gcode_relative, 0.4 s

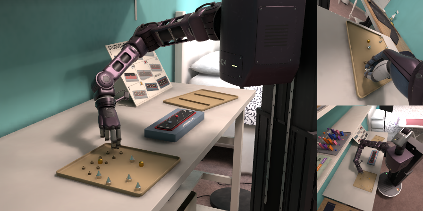R 391 -222 26, 0 0 -100, 1 100 0, 7, tips 13 30 104, 20 49 106, 5 49 105, -9 34 49, -18 34 44. Base. Camera 625 892 475, -31 -91 -27, -95 32 0

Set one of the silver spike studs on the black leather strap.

G91 G1 X-32.4 Y-21.2 Z54.1 A0.3 B0.0 C0.0 S0.0
M100 (ring) -0.4 0.9 -1.1
M100 (little) -0.2 1.0 -1.0
